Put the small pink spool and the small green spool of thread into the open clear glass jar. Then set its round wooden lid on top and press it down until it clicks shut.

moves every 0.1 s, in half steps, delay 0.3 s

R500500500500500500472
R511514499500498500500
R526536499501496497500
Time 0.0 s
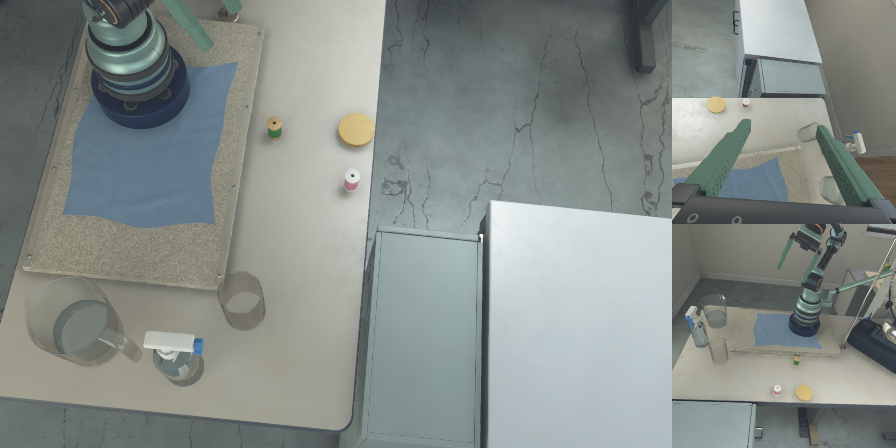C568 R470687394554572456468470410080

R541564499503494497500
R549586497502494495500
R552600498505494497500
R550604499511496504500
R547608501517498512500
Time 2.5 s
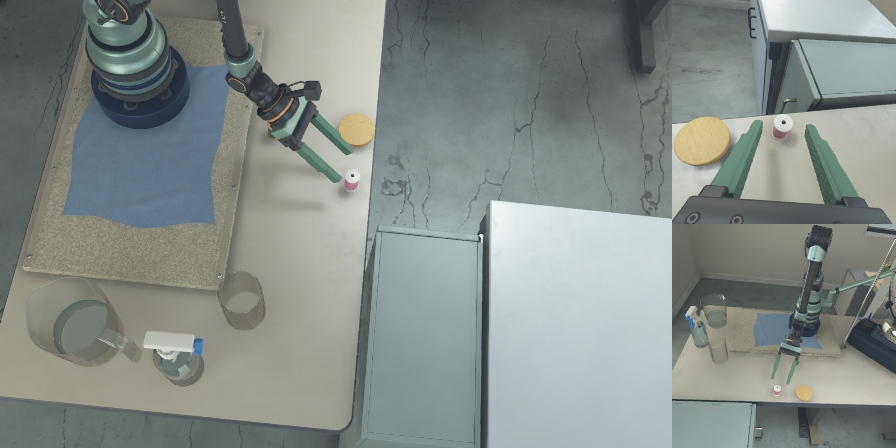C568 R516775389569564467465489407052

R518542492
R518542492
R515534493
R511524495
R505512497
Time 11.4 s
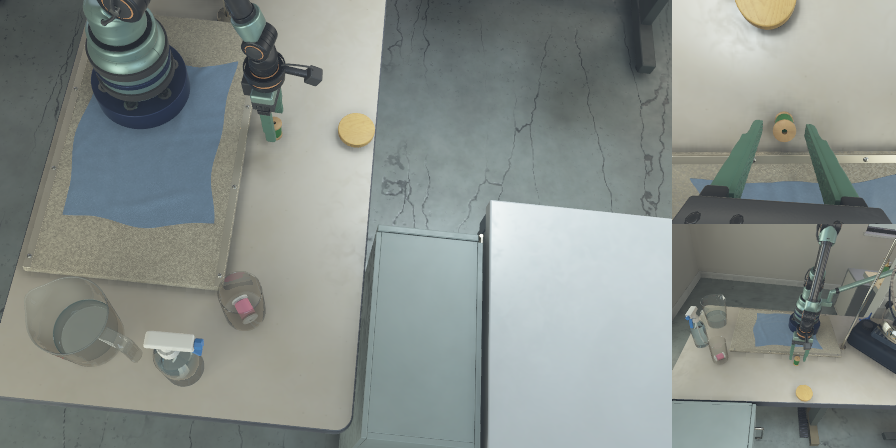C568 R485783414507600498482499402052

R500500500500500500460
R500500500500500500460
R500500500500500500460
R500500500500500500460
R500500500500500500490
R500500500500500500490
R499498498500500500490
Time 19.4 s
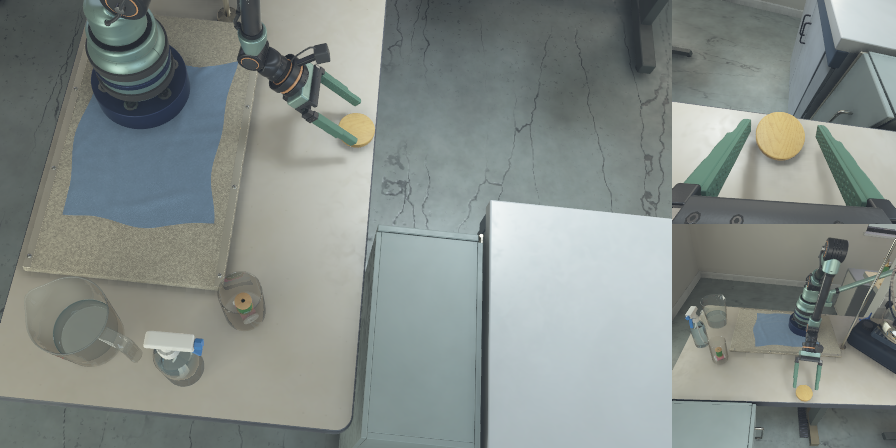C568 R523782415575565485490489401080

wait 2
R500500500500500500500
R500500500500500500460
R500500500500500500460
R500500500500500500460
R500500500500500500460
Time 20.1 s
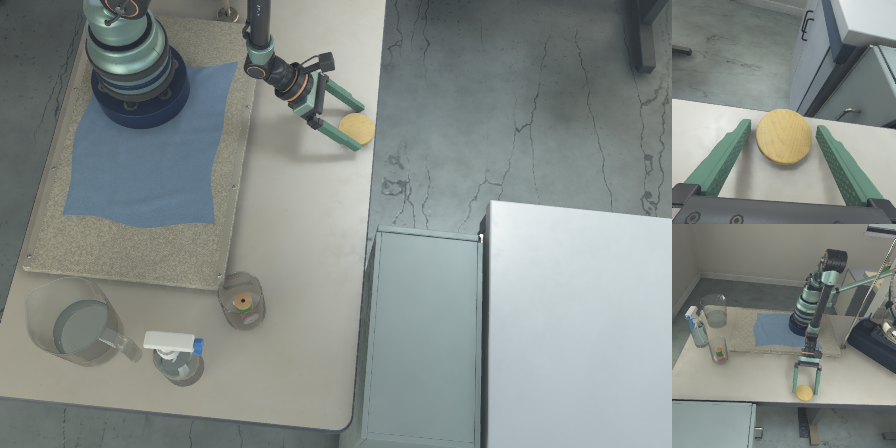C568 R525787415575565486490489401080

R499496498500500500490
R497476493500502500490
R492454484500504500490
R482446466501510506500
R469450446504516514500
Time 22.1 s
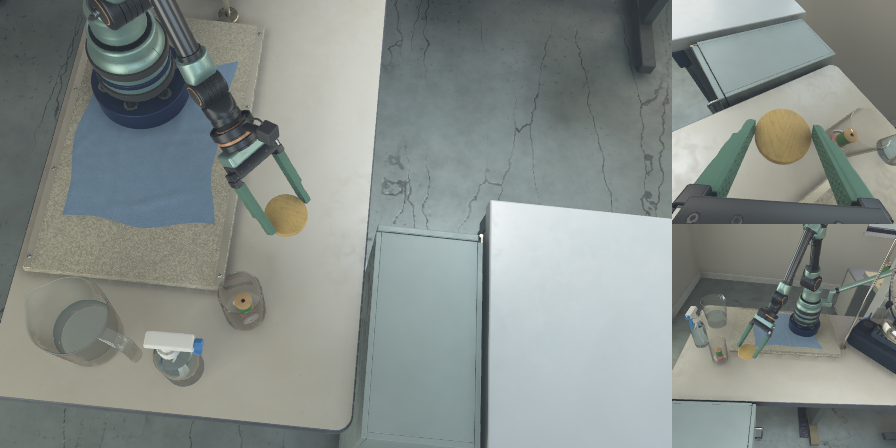C568 R491756354548568445432490428069

R446498406498522501500
R455502426498518501500
R469504451500512500500
R484502474
hold
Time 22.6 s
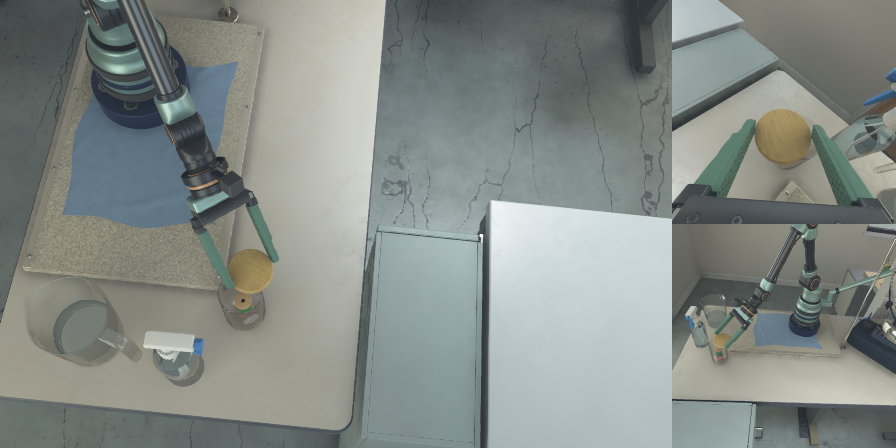C568 R477754330536565433418489445069

hold
hold
R499510498
R499520498
R499520498
R500514500
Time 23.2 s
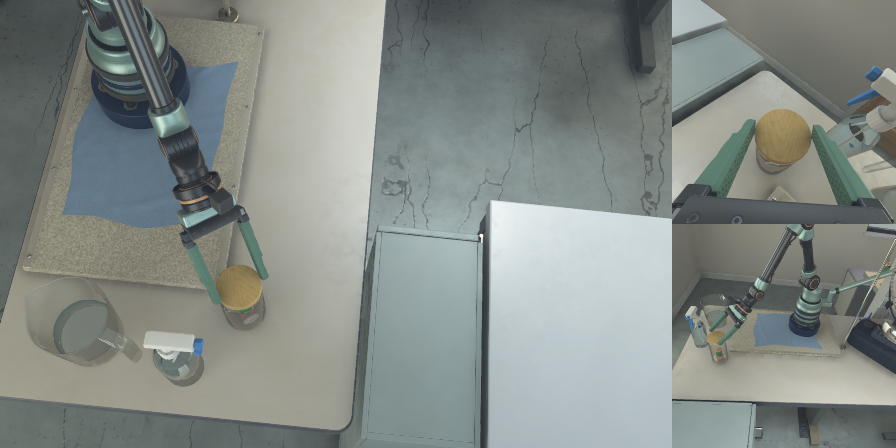C568 R474755325534565432415489448069

R500510500
R500508500
hold
hold
R498502501500500500500
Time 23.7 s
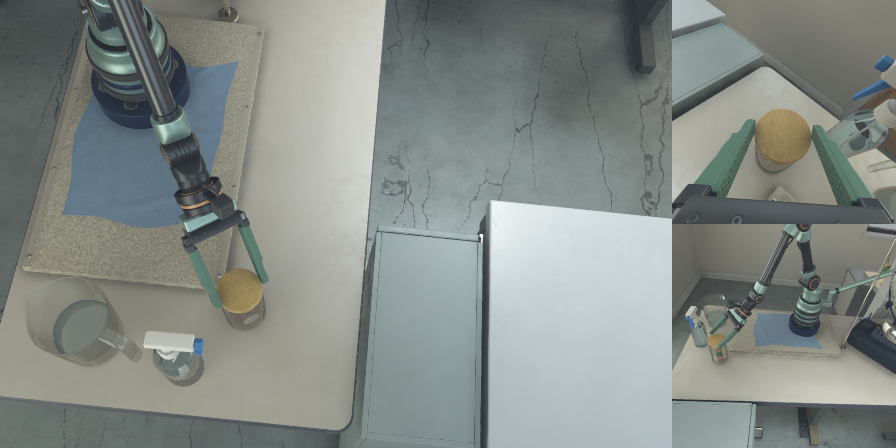C568 R474759325534565432415489448069

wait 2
R500494500
R500486500
R503488501
hold
R503500501
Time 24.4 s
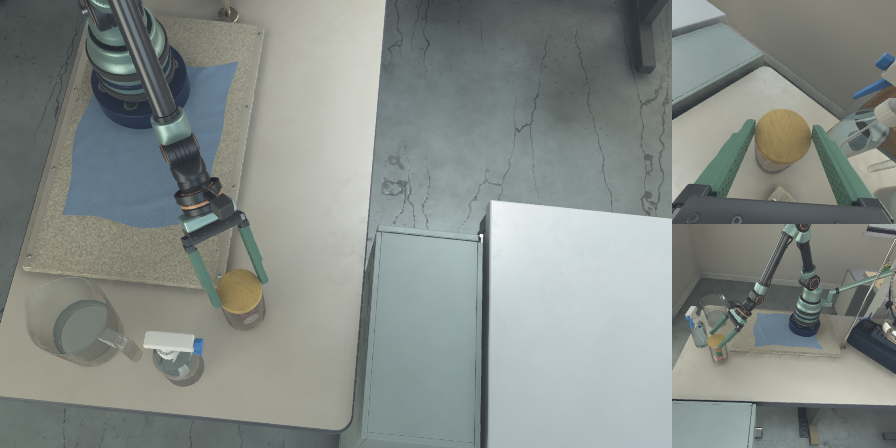C568 R474759325534565431415489448069

R503502501
R503504501
R500508500
R500508500
R498512501
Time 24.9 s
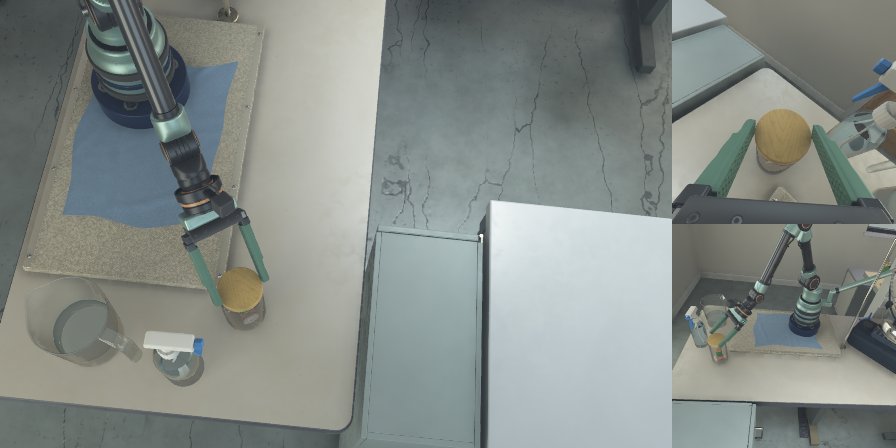C568 R475758325534565432415489448069

hold
hold
hold
R493504499
R493496499
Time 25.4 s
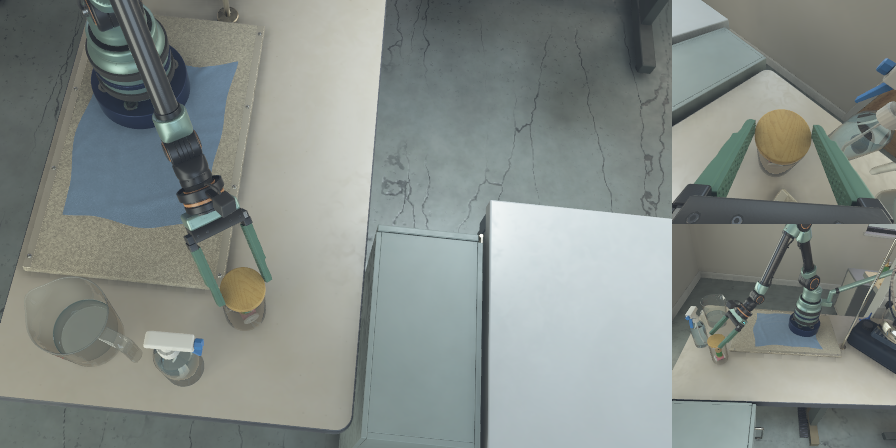C568 R476758325535563431415490448069

R492496497
hold
R497504499
R497508499
R500510500
R500508500
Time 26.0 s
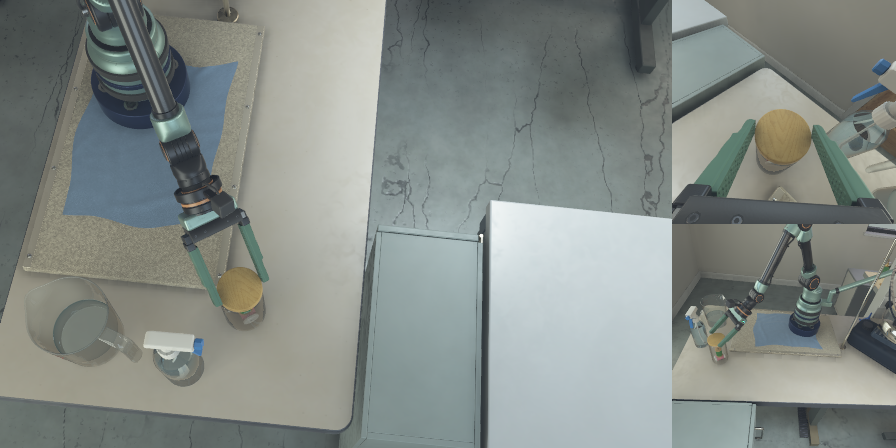C568 R475757325534565432415489448069

hold
hold
hold
R500502500500500500511
hold
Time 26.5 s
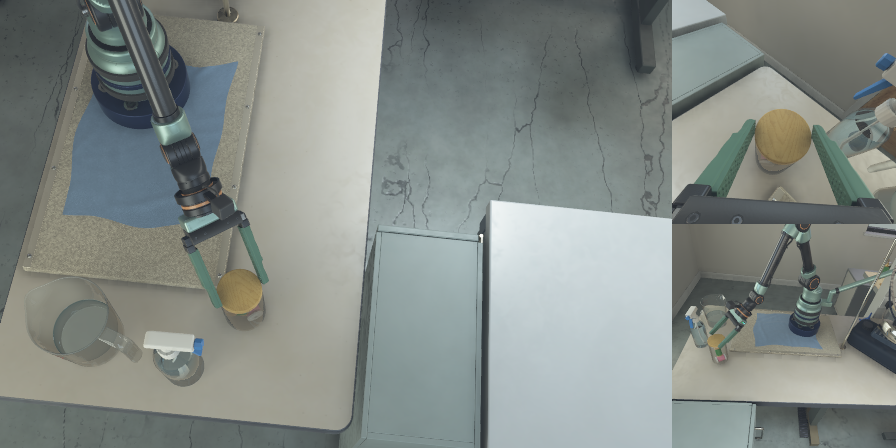C568 R474759325534564431415489448069

hold
hold
R500492500
R500478500
R500472500
R500476500
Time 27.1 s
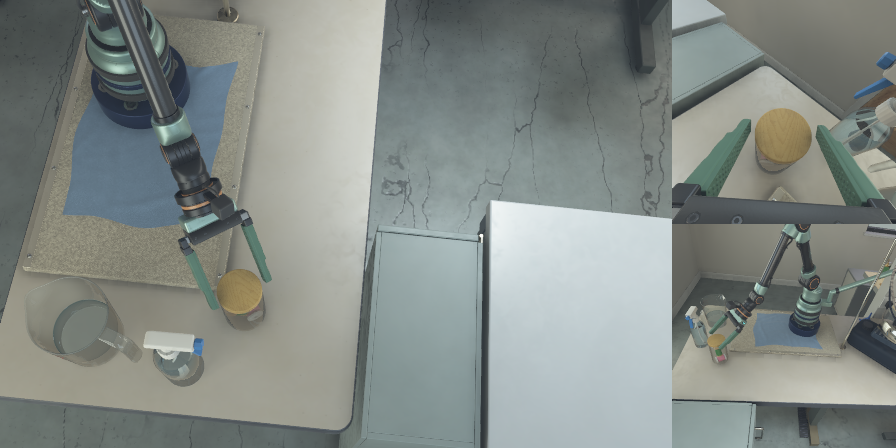C568 R474759325534564431415489448080

R499486498500500500460
R497494497500502500460
R494500496500502500460
R491506495500502500460
R491510495500502500500
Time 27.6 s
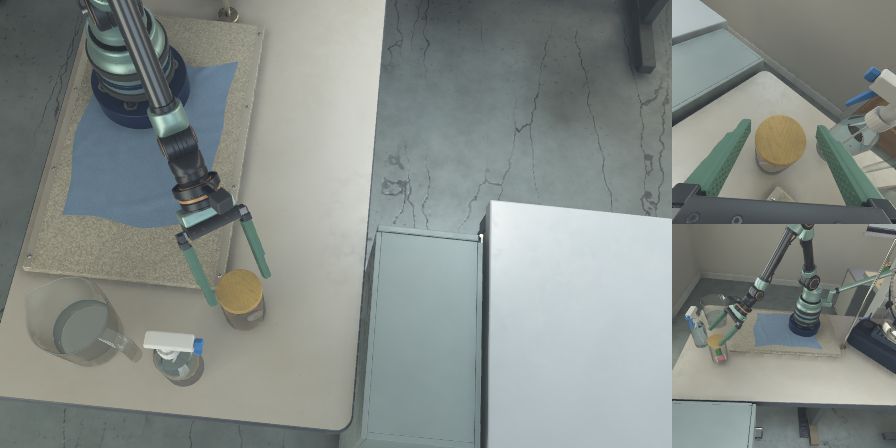C568 R474754325534564431415489448069

R492510497
R495510498500502500500
R496512500
R498514501
R499516503
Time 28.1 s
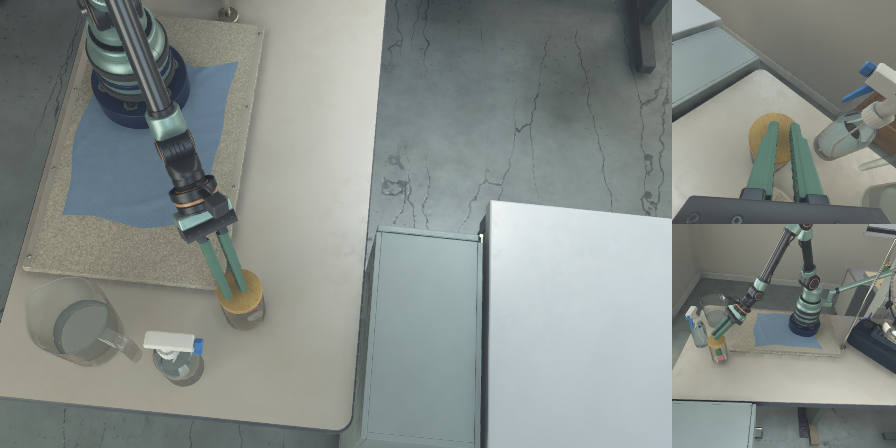C568 R472756324532564431414489449013

R498518505
R496520506
hold
hold
hold
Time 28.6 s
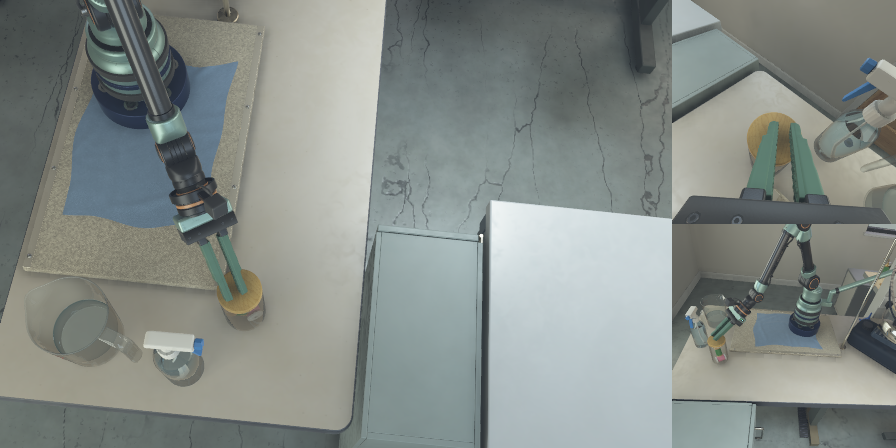C568 R472757323533563429414489450013

R492482510
R490444516504500505540
R487410519501500502540
R482412533501500502540
R483428534501500502540
R488452526500500500528
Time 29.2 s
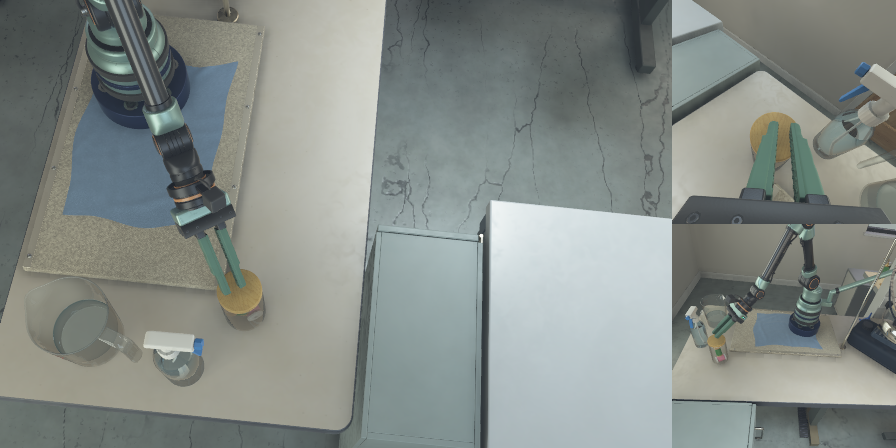C568 R472754325533564430414489450013

R492476512
hold
R500500500
hold
hold
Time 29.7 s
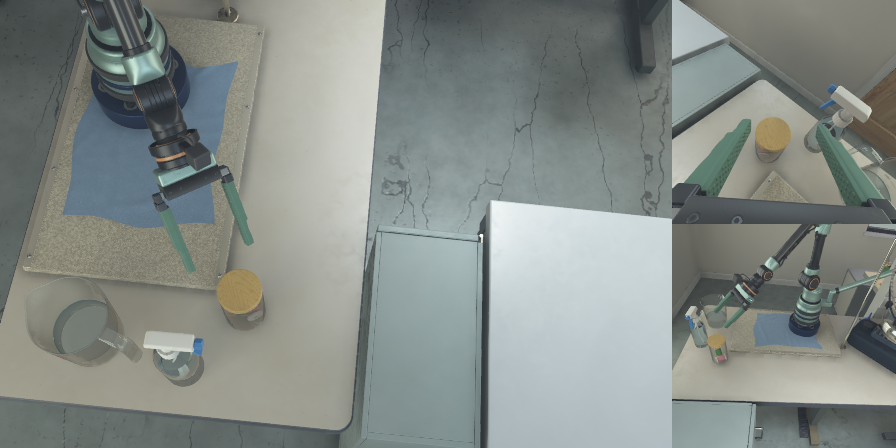C568 R468736332532564430414489450080

hold
hold
hold
hold
hold
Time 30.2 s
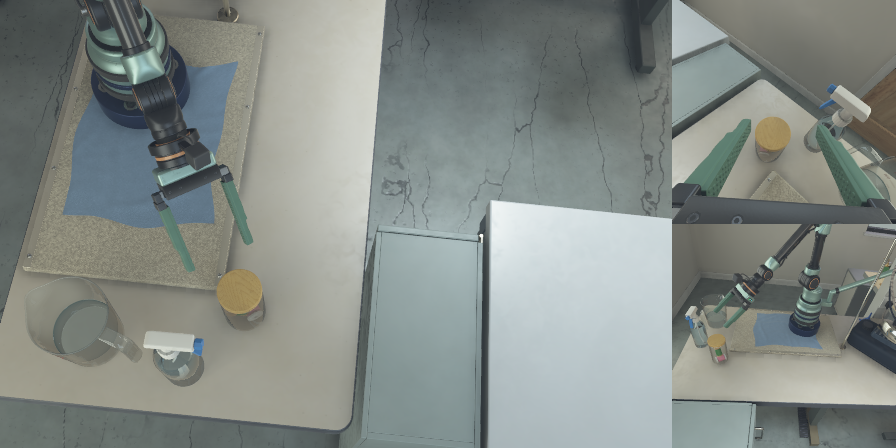C568 R468736332532564431414489450080

hold
hold
hold
hold
hold
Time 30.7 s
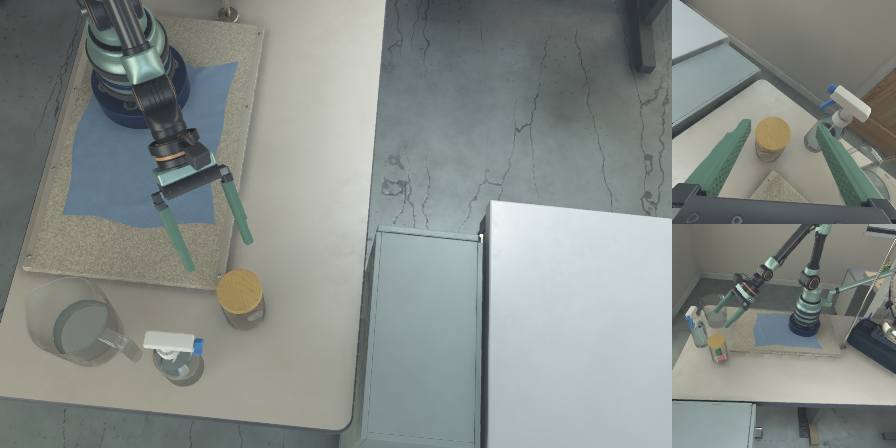C568 R468736332532564431414489450080

done
